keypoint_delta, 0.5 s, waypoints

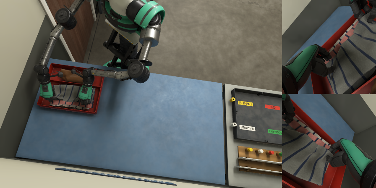R -487 1210 436, 0 99 10, 3 10 -99, 0, tips 14 45 121, 21 54 125, 4 56 124, -12 51 122, -28 53 109. L -290 1221 425, -2 100 -4, 32 5 95, 28, tips 15 -25 124, 21 -69 126, 4 -68 126, -13 -69 122, -28 -71 110. Base. Camera 2083, 6 93 36, 100 -7 0

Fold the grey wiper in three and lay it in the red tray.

Rt503511495i499491496m500498499r500500500l500500500 L498508503501499497504500506t500500500i500500500m500500500r500500500l500500500 B500500500
